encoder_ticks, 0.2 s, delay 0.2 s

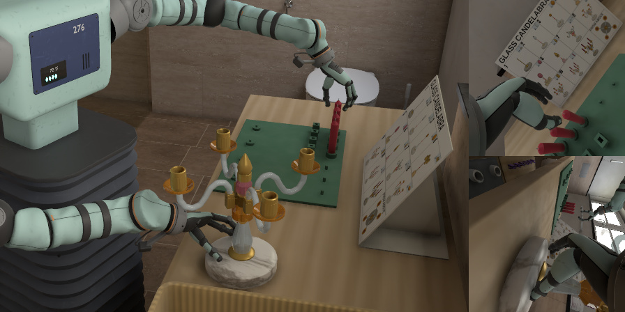R joints 40 29 -69 94 4 -26 -4, 469 36 37, 80 14 -59, -12 99 8, 79, tips 3 -6 103, 14 87 105, 3 84 106. L joints 6 78 -4 85 88 -58 26, 458 577 166, 1 0 -100, -99 -17 -1, 34, tips 13 -16 105, 20 -63 105, 5 -63 105. Torso joints 289. Base. Camera 1036 -834 818, -47 74 -48, 84 55 2
2503,2380,1267,3117,2093,1748,1999,79,3,-6,103,14,87,105,3,84,106,2118,2939,2005,3021,3045,1384,2345,34,13,-16,105,20,-63,105,5,-63,105,289,0,0,2048

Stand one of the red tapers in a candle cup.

2503,2376,1264,3106,2094,1749,1999,75,13,-3,105,18,83,106,3,84,106,2125,2923,1994,3010,3028,1393,2341,35,13,-16,104,20,-62,106,6,-62,106,289,0,0,2048
